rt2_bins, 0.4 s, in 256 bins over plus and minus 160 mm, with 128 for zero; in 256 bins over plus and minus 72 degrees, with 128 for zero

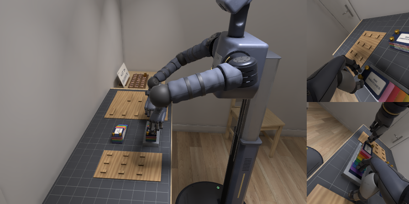R 425 -122 54, 1 2 -100, 4 100 2, 68, tips 15 5 124, 24 87 125, 6 88 126, -10 41 66, -22 39 59. L 414 71 100, 0 0 -100, -41 -91 0, 21, tips 15 -29 124, 24 -65 125, 7 -65 125, -10 -40 66, -21 -39 59. Base. Camera 389 1066 802, 3 -88 -47, -100 -3 0

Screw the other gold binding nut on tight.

0 128 128 128 128 128 128 74 128 128 128 128 128 128 128 128 128 128 128 128 128 128 128 129 129 128 128 128 205 198 128 128 128 128 128 128 128 128 128 128 128 128 128 128 128 128 128 128
